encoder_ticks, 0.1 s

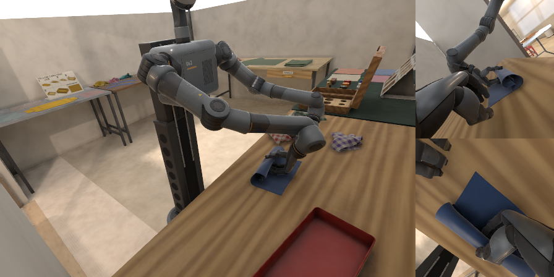R joints 59 9 -63 47 85 -102 46, 459 2 839, -96 -1 -29, 29 0 -96, 17, tips 17 25 124, 25 59 125, 6 58 125, -14 59 120. L joints 21 39 -19 76 113 -76 -87, 532 173 848, 2 -53 -85, -4 85 -53, 22, tips 17 -28 124, 25 -66 124, 6 -66 125, -14 -67 121. Torso joints 707. Base. Camera 749 -716 1379, -58 66 -47, 78 61 -11
2724,2148,1327,2586,3017,883,2574,17,17,25,124,25,59,125,6,58,125,-14,59,120,2292,2495,1832,2912,3330,1181,1058,22,17,-28,124,25,-66,124,6,-66,125,-14,-67,121,707,0,0,2048

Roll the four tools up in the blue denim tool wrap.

2728,2150,1306,2576,3052,884,2566,31,17,19,124,26,74,125,6,71,125,-15,70,120,2295,2495,1832,2911,3331,1180,1060,22,17,-28,124,26,-67,125,6,-67,125,-15,-67,121,705,0,0,2048
